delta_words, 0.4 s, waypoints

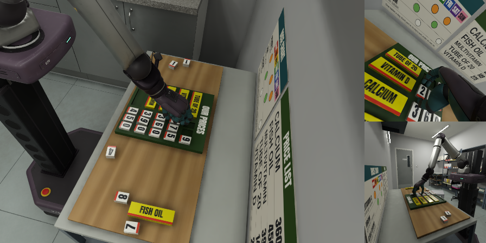R 23 637 501, 0 100 0, 97 0 -23, 38, tips 15 20 124, 24 73 125, 6 73 125, -10 42 56, -22 42 51. Base. Camera 682, 6 79 61, 100 -7 0

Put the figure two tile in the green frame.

R right 2 up 5 open 2t500498500i500500500m500499500r500500500l500500500 B500500500
